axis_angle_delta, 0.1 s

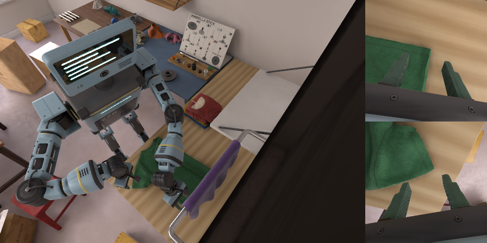R 426 -161 846, -1 2 -100, 63 -78 -2, 53. L 692 -15 832, 48 14 -86, 19 -98 -6, 56. Base. Camera 895 -152 1854, -46 35 -81, 65 76 -4

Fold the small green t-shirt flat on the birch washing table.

right position: 1.3 0.0 -1.5; rotation: -0.16 -0.05 0.99 6.1
left position: 0.6 -0.1 -0.8; rotation: -0.92 -0.26 0.29 2.6
base: 0.0 0.0 0.0
